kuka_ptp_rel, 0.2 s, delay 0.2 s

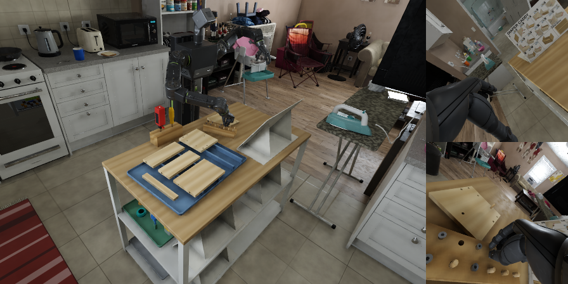R joints 65 47 -72 78 108 -70 -68, 539 -204 858, 0 0 -100, 1 100 0, 0, tips 12 32 105, 20 45 105, 5 43 105, -8 33 54, -18 33 48. L joints 43 114 -22 130 100 -63 31, 377 370 1120, 0 -1 -100, -100 0 0, 81, tips 13 10 103, 18 -89 104, 3 -90 105, -11 -90 102, -24 -88 86. Torso joints 690. Base. Camera 1346 -1274 1646, -53 63 -57, 73 68 7

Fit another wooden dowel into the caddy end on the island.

R: PTP_REL {A1 0.43, A2 0.32, A3 0.23, A4 0.51, A5 0.09, A6 -0.48, A7 0.50}
R: SET_ring({ring_x 0.0, ring_y 1.0, ring_z -1.4})
